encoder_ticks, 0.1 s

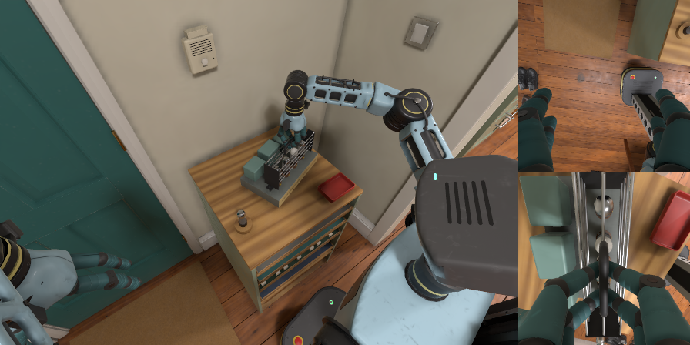R joints 120 32 -111 72 115 -94 -156, 553 -205 1004, 0 0 -100, -98 -20 0, 0, tips 19 -5 131, 19 5 131, -19 5 130, -19 -5 130. L joints -1 143 13 66 140 -115 86, 370 433 1227, 0 0 -100, 0 -100 0, 112, tips 19 66 131, 19 -66 131, -19 -66 131, -19 66 131. Torso joints 589. Base. Camera 142 282 1592, 50 -40 -77, -66 -75 -4
3417,2414,780,2862,3359,981,270,0,19,-5,131,19,5,131,-19,5,130,-19,-5,130,2033,3678,2201,2804,3636,737,3023,112,19,66,131,19,-66,131,-19,-66,131,-19,66,131,589,0,0,2048

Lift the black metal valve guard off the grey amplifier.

3448,2384,805,2799,3375,915,255,0,19,3,127,19,-6,125,-19,-7,125,-19,7,125,2034,3677,2200,2805,3636,737,3023,112,19,66,131,19,-66,131,-19,-66,131,-19,66,131,589,0,0,2048
